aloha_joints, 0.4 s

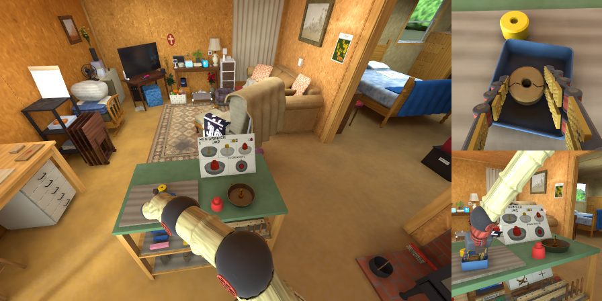R joints -23 40 57 42 -78 26 -72, 828 216 49, 65 -19 -73, -28 -96 0, 52. Torso joints 342. Camera 57 158 1005, 70 -34 -63, -43 -90 0
[-0.409, 0.696, 0.990, 0.729, -1.368, 0.456, -1.252, 0.40, 0.342]

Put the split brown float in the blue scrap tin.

[-0.409, 0.701, 0.992, 0.725, -1.372, 0.455, -1.249, 0.51, 0.342]
